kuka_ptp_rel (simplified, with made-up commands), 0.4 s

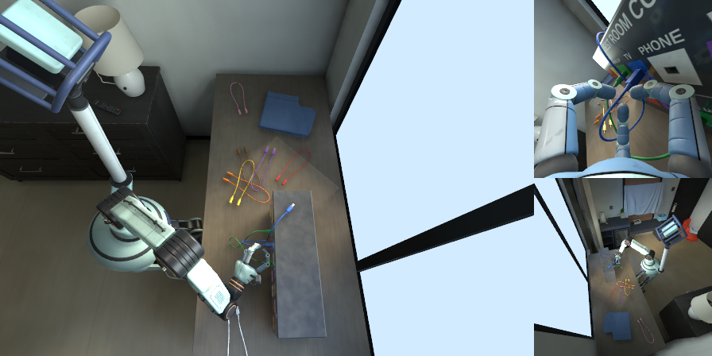R joints 50 51 103 87 100 2, 439 -205 166, 69 72 1, 23 -20 -95, 24, tips 0 -20 132, 17 10 132, -18 10 132. Torso joints 217. Base. Camera 369 -411 1208, 13 43 -89, 98 -20 5

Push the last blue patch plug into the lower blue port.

PTP_REL {A1 5.14, A2 -6.46, A3 4.92, A4 -5.19, A5 -2.90, A6 3.57}
